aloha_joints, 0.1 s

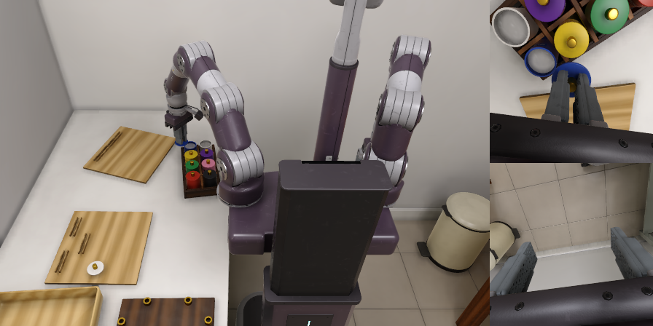R joints 19 8 43 116 0 13 -19, 310 -274 112, 0 0 -100, 0 100 0, 94. L joints 29 37 21 82 -1 40 26, 449 408 132, -2 1 -100, -81 59 2, 12. Torso joints 721. Base. Camera -732 190 1072, 74 -1 -67, -1 -100 1
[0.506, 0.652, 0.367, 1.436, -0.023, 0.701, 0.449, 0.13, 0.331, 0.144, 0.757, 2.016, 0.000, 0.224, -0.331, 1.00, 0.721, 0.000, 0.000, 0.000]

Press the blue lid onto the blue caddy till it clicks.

[0.444, 0.710, 0.331, 1.357, -0.010, 0.755, 0.501, 0.00, 0.332, 0.143, 0.758, 2.017, 0.002, 0.224, -0.334, 1.00, 0.721, 0.000, 0.000, 0.000]
